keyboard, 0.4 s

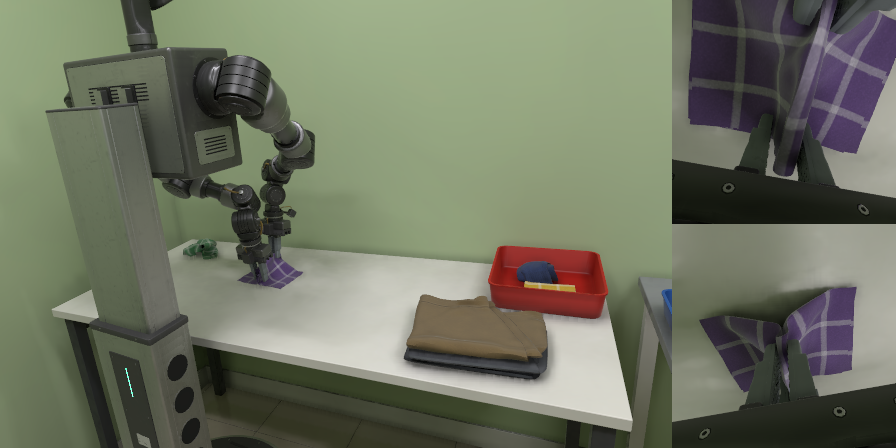R -256 565 1509, -6 99 -10, 88 0 -48, 10. L -300 612 1430, 8 98 15, 88 0 -48, 24. Base. Camera 636, -2 30 95, 100 8 0

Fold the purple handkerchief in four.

R> x4 L> r1 x6
